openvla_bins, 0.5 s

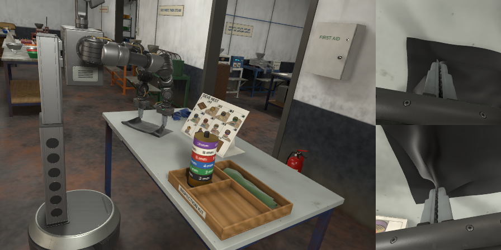R -159 -6 1771, -12 93 34, -84 -27 46, 2. L -334 -61 1865, -12 93 34, 84 28 -46, 2. Base. Camera 654, 12 -93 -34

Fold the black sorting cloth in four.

132 132 141 128 128 128 0 131 132 141 128 128 128 0 128 128 128
